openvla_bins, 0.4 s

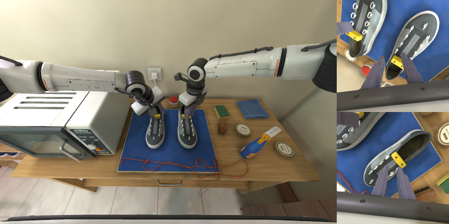R 105 17 600, 1 62 79, 75 -53 41, 21. L -49 15 596, 21 40 89, -77 63 -10, 43. Base. Head 0 49. Camera 609, 0 -66 -75

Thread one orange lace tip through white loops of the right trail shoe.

133 164 112 134 66 44 43 150 157 109 88 115 34 43 128 128 128 128 128
